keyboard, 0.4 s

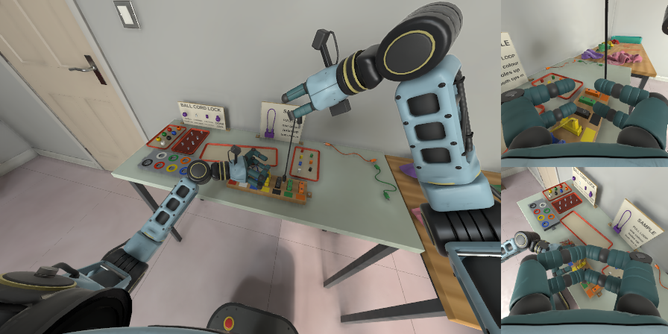R 100 181 385, -47 64 60, 78 -2 63, 0, tips 19 -3 109, 19 6 110, -19 6 108, -19 -5 108. L 64 384 382, 98 6 18, 18 0 -98, 21, tips 19 19 109, 19 -19 109, -19 -19 109, -19 19 109. Base. Camera 512, 0 71 70, 100 0 0

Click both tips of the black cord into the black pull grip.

R> d3 r1 w6 e1 j1 L> d31 w4 x1
